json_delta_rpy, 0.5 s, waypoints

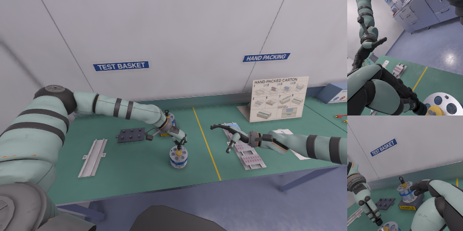R 440 -84 223, -45 82 -34, 88 48 0, 81, tips 12 -24 95, 18 103 95, 3 104 97. L 410 74 162, 0 -14 -99, -4 99 -14, 0, tips 12 -33 105, 20 -41 105, 4 -41 105. Base. Camera 110 20 640, 70 19 -69, 25 -97 -2

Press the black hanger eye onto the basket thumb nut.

{"right": {"position": {"x": 0.0, "y": 0.5, "z": 0.0}, "thumb": {"thumb_x": -0.6, "thumb_y": -0.2, "thumb_z": -0.6}, "index": {"index_x": 0.1, "index_y": 0.1, "index_z": -0.2}, "middle": {"middle_x": 0.1, "middle_y": 0.0, "middle_z": -0.1}}, "left": {"position": {"x": -0.3, "y": 0.2, "z": -4.4}, "rotation": {"roll": -0.5, "pitch": -0.6, "yaw": -0.4}, "thumb": {"thumb_x": 3.2, "thumb_y": -14.5, "thumb_z": -5.2}, "index": {"index_x": -1.3, "index_y": 4.2, "index_z": -1.7}, "middle": {"middle_x": 0.4, "middle_y": 7.8, "middle_z": -4.7}}, "base": {"forward": 0.1, "left": 0.2, "turn_left": 0.0}}
